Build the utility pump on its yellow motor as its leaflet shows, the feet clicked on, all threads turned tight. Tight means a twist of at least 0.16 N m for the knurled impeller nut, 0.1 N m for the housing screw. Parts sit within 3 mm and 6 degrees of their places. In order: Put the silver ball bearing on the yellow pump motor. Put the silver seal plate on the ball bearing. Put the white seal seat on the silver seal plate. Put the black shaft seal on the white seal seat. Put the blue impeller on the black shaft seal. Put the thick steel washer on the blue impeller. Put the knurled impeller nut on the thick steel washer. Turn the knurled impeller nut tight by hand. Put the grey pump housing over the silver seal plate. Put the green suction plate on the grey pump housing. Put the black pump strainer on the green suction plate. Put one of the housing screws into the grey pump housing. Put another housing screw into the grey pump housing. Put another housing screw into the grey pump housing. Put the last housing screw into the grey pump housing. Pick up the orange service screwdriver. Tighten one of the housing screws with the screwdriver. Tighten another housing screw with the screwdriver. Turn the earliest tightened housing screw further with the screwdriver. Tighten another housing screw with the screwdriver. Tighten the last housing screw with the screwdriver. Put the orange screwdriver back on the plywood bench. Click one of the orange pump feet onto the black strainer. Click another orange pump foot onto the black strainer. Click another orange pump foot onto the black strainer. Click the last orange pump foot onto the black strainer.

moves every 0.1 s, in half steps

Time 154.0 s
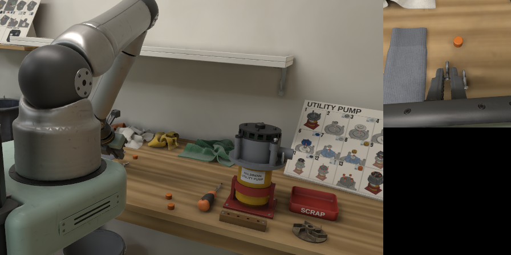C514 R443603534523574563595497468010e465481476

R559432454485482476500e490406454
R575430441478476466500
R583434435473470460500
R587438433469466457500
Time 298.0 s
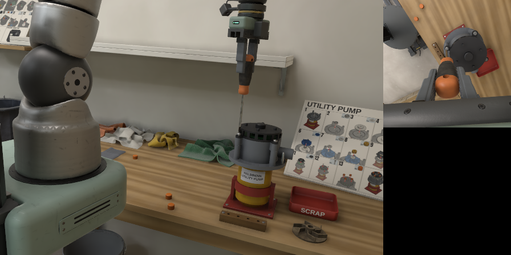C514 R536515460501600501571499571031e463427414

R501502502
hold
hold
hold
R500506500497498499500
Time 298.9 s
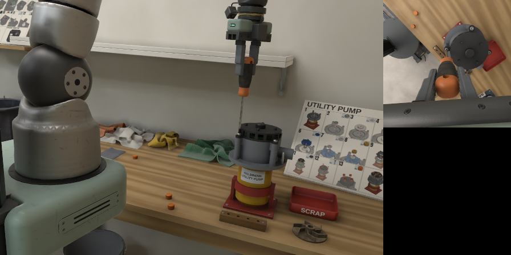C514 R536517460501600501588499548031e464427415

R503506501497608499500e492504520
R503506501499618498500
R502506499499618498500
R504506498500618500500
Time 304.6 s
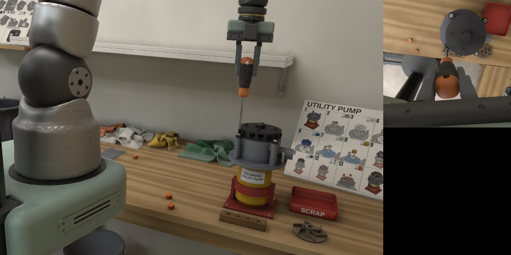C514 R537517460501600500597499475031e462428418

R502506499499620498500e491506522
R502506499499620498500
R502506499499620498500
R503506496500620500500
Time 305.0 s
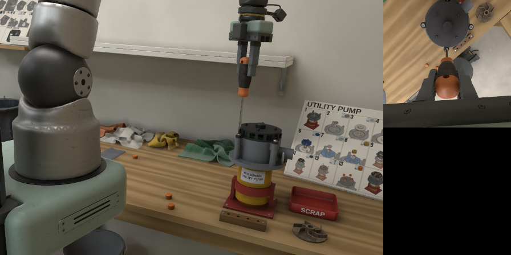C514 R537517460500600499551499414031e460429422

R503506496500620500500
R501506497497620499500e488508529
R499506498497620499500
R499506498497620499500
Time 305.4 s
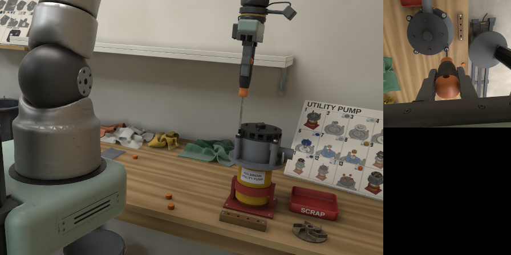C514 R537517460499600500454499411031e458430426

R501506497498618501500
R499506498498620501500e482514536
R497506499497620499500
R497506499497620499500
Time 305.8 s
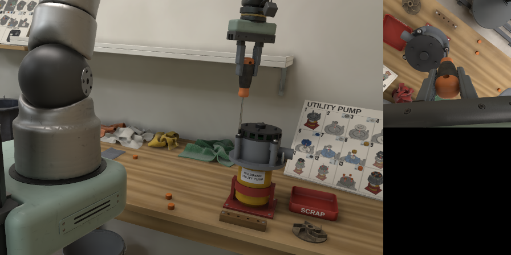C514 R537517459499600501402499480031e455432432

R497506499498620501500
R498506501498620501500e477528552
R498504501497610499500
R498496501497570499500
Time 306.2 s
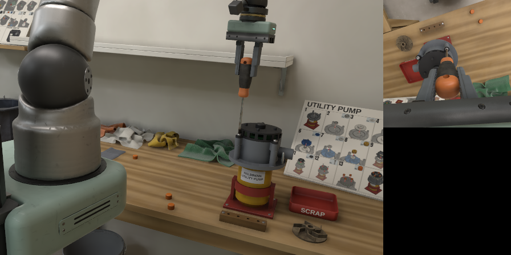C514 R536517459499600502416498554031e450437442

R500486500498518501500
R502486499500456500500
R502494499500406500500
R502498499500386500500
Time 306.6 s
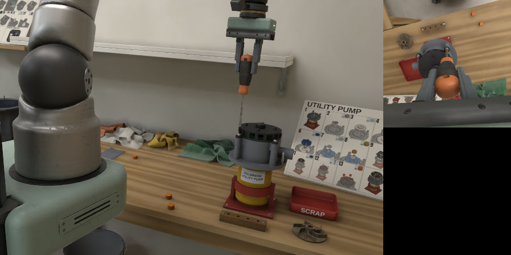C514 R536515459499600500408499540031e452435438

R502500499500384500500
R503500501502384499500
R502500499502382499500
R502500499500382500500
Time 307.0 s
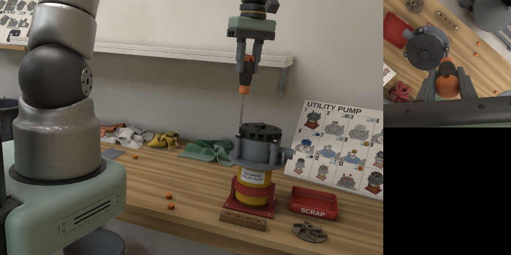C514 R537515459499600500411499454031e456431429

R501500502500384500500e513492482
R502500504500382500500
R501500502500382500500
R501498502500382500500
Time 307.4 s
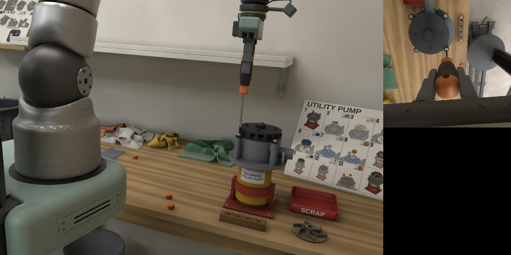C514 R537515460500600499480499402031e459429424

R499500503500382500500
R499500503500382500500
R498500501500384500500
R498500501500384500500
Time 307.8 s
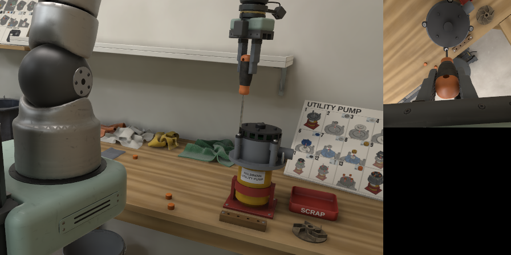C514 R537515460501600499564499423031e461428420

R498500501500382500500
R500500500500382500500
R498500501500382500500
R498500501500382500500
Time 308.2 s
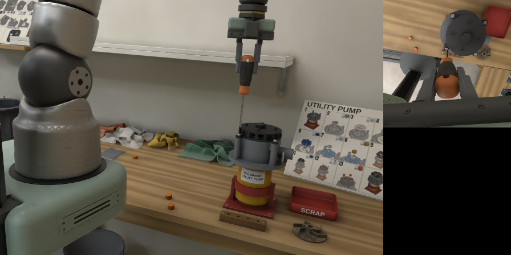C514 R537515460501600500600499502031e463428416

R497500499500386500500
R497500499500404500500e499500494
R497500499500430500500
R498500501500462500500
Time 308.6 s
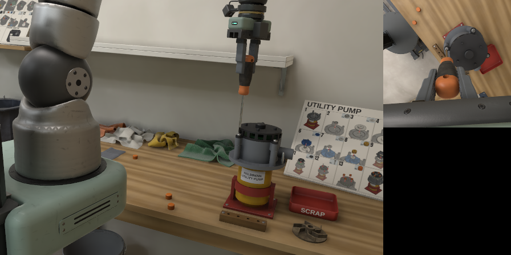C514 R536515460501600501574499567031e463427415

R502500499500486500500
hold
hold
R498508501502502499500
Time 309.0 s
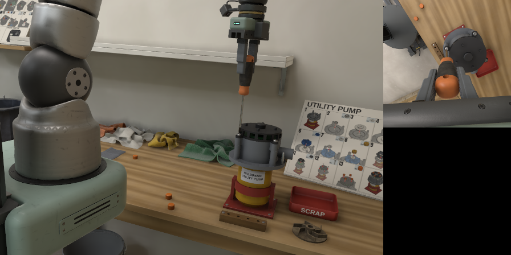C514 R536516460501600501570499571031e463427415

R497514499502506499500
R500510500500528500500
R501504502500556500500
R501504502500586500500
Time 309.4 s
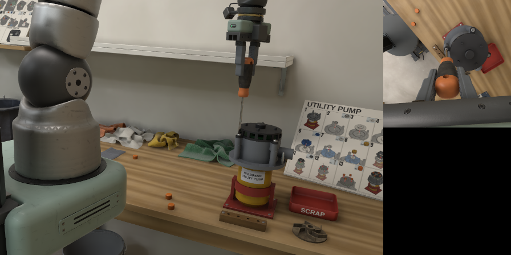C514 R536517460501600501584499555031e463427415

R503506501500608500500
R503506501500616500500
R503506501500618500500
R502506499500620500500e491504522
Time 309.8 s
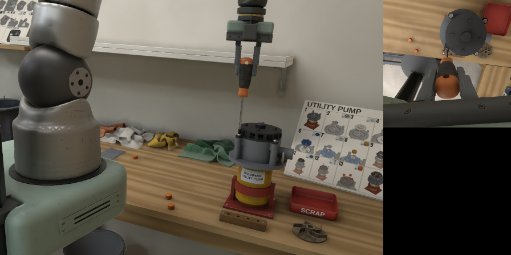C514 R536517460501600500597499474031e462428418

R504506498500620500500
R502506499500620500500
R501506497500620500500
R501506497500620500500
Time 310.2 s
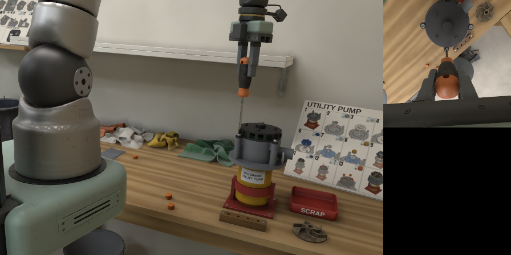C514 R537517460500600500540500408031e460429422

R502506499500620500500
R499506498498618501500e488510529
R499506498500620500500
R499506498500620500500
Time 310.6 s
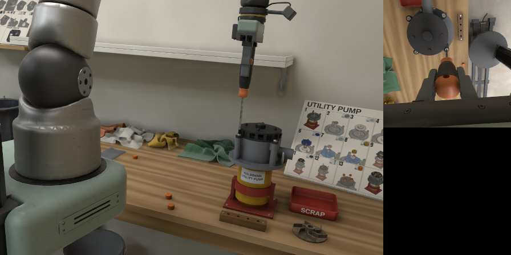C514 R537517460499600500454500411031e458430426

R499506498500620500500
R498506501498620501500e482514536
R498506501498620501500
R498506501500618500500
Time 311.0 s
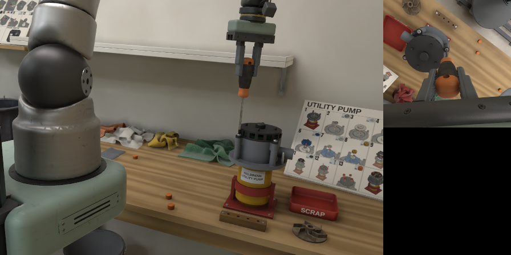C514 R537517459499600501402499481031e455433433

R497506499500618500500e476522546
R498506501500620500500
R497504504498612501500
R499494503498570501500
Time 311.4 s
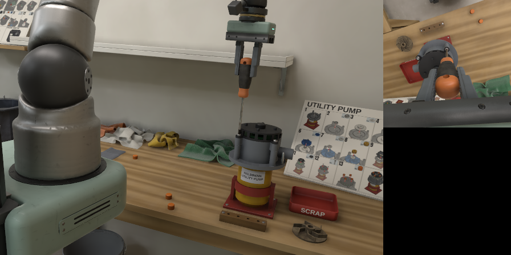C514 R536517459499600502422498562031e450438442

R498486501500518500500
R499486498500460500500
R501494497500412500500
R504500500500392500500
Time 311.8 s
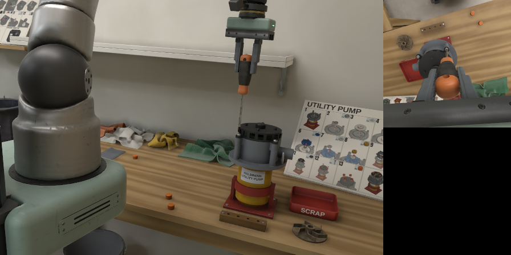C514 R536515459499600501409499542031e451436439

R503500501502392499500
R501498502502392499500
R502498499500390500500
R503500501500390500500
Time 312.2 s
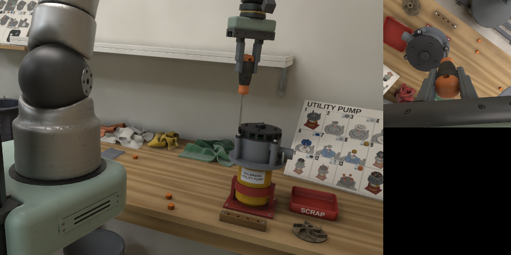C514 R537515459499600500408499462031e455431430

R501500502500390500500e511492478
R501500502502390499500
R501500502500390500500
R500500500500390500500
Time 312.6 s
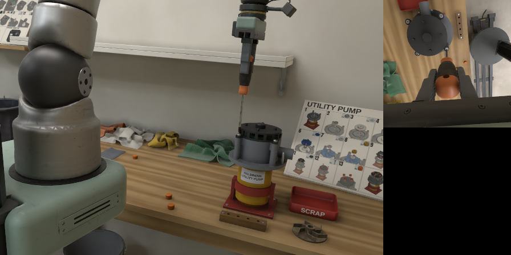C514 R537515460499600499467499406031e458430425

R499500503500390500500
R499500503500390500500
R501500502500394500500
R500500500500412500500
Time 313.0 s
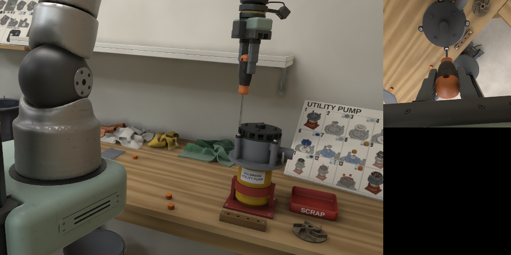C514 R537515460500600499547499412031e461429421

R498500501500438500500
R498500501502466499500
hold
hold
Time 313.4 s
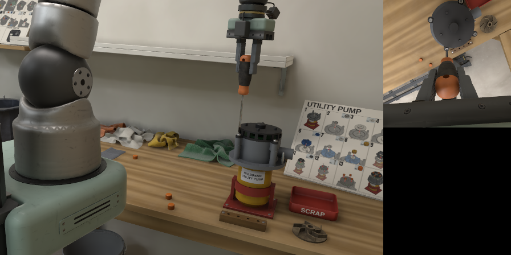C514 R537515460501600500571500429031e461428419

hold
R501502502499500498500
R501504502
R500510500
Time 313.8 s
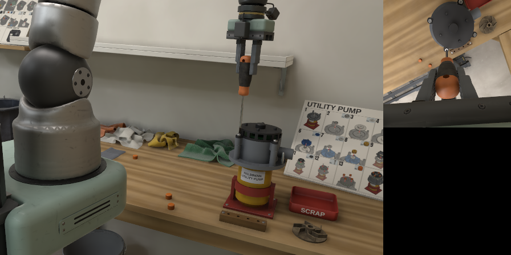C514 R537516461501600500571499429031e461428419

R500512500
R500510500
hold
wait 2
R500504500
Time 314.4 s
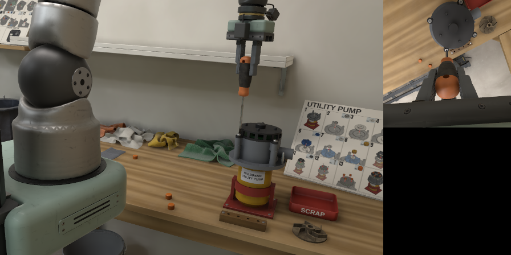C514 R537516460501600500571499429031e461428420

R500496500
hold
hold
hold
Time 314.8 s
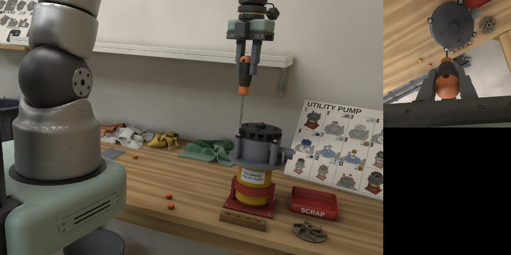C514 R537516460501600500571499429031e461428419

R498498501498498501500
R497498499
R500500500498500501500
hold
